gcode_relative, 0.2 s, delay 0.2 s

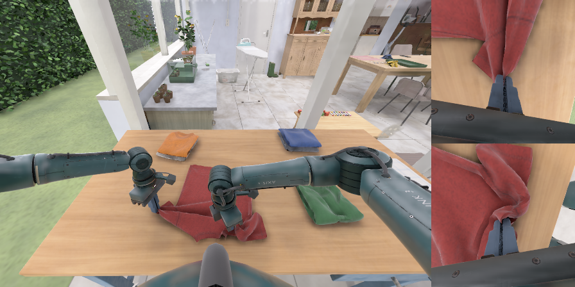R 347 -45 852, -11 -15 -98, -91 -38 16, 2. L 409 215 850, -20 -5 -98, -94 30 17, 3. Base. Head 0 39. Camera 115 0 1385, 78 0 -63, 0 -100 0

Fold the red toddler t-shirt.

T1 G91 G1 X-0.3 Y0.2 Z0.9 A-0.5 B0.5 C0.0 S14.4
T2 G91 G1 X0.0 Y0.0 Z0.0 A0.0 B0.0 C0.0 S2.2
